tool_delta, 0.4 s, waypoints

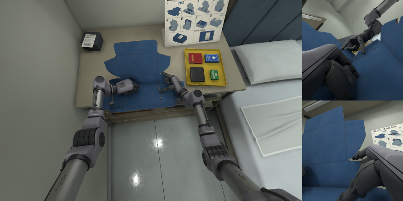R 68 733 417, -83 45 33, 3 -54 84, 73, tips 20 -13 123, 26 108 124, 5 44 74, -11 40 66, -27 37 60. L -90 763 362, 54 83 16, -78 56 -29, 0, tips 21 -44 80, 20 -45 124, 5 -44 74, -11 -40 66, -27 -37 60. Base. Head -9 69. Camera 1576, 0 93 36, 100 0 0

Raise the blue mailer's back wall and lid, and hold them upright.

R507484501500499494517t479487491i501510495m500500500r500500500l500500500 L505505508499500500500t500500500i500498501m500500501r500500500l500500500 B500500500 E501500
